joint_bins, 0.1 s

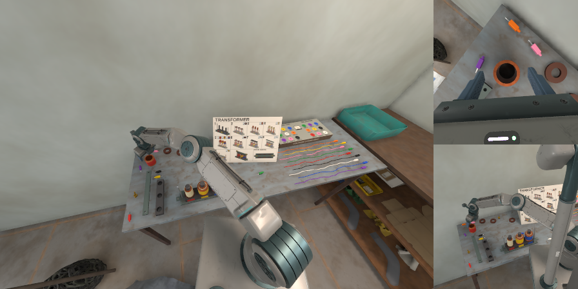R joints -41 78 42 43 -48 49 9, 501 645 94, 15 31 -94, 89 -45 0, 78. Torso joints 601. Base. Head 6 49. Camera 1 158 810, 66 7 -75, 10 -99 0

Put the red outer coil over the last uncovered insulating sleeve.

128 129 128 127 128 128 128 181 128 128 128 128 128 128
